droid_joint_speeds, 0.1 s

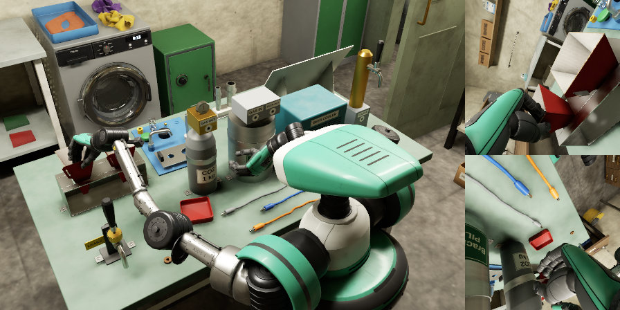R joints 66 64 -47 140 -116 66 90, 475 -112 183, 96 13 -23, -26 63 -73, 17, tips 15 31 124, 21 63 126, 4 63 125, -13 63 121, -28 65 109. L joints 91 13 -43 39 21 -62 -6, 801 247 190, 28 44 -85, -95 27 -18, 0, tips 16 -38 125, 24 -49 125, 5 -50 123, -12 -47 120, -27 -49 109. Torso joints 229. Base. Camera -312 686 1083, 56 -55 -62, -70 -71 -1

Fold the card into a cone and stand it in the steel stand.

[0.00, 0.00, 0.00, 0.00, 0.00, 0.00, 0.00, 0.82, 0.000, 0.000, 0.000, 0.000, 0.000, 0.000, 0.000, 0.000, 0.000, 0.000, 0.000, 0.000, 0.000, 0.000, 0.000, -0.04, -0.01, 0.00, -0.04, -0.02, 0.07, 0.01, 1.00, 0.000, 0.000, 0.000, 0.000, 0.000, 0.000, 0.000, 0.000, 0.000, 0.000, 0.000, 0.000, 0.000, 0.000, 0.000, 0.000, 0.000, 0.000, 0.00]
